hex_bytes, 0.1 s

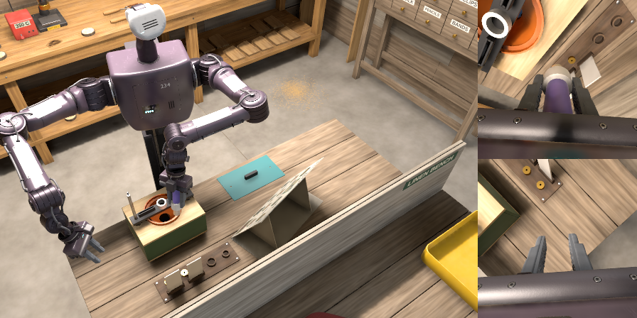R -480 1228 716, 42 91 -4, -10 0 -99, 30. L -240 1229 934, -6 96 -27, 92 -5 -39, 38. Base. Camera 2231, -1 73 68, 100 1 0

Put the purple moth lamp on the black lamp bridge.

800800800800800800B9C8686E17F68348AC7D0FE8800800800
